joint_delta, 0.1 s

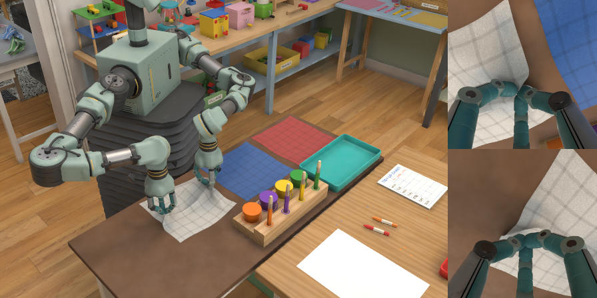R joints 67 85 -77 136 -130 102 133, 291 -388 48, 0 1 -100, 40 92 0, 0, tips 0 -2 145, 9 6 141, -4 8 145. L joints 79 -17 -87 80 -140 115 124, 371 -207 48, 0 0 -100, 40 91 0, 1, tips 0 1 145, 13 -8 143, -7 -6 143. Torso joints 261. Base. Camera 870 -1228 1009, -32 74 -59, 92 39 -1

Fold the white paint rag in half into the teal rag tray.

R512501511502508521490501t500498501i506503506m500494502 L512499506501507508498499t500488493i489507494m511508493 B500500500
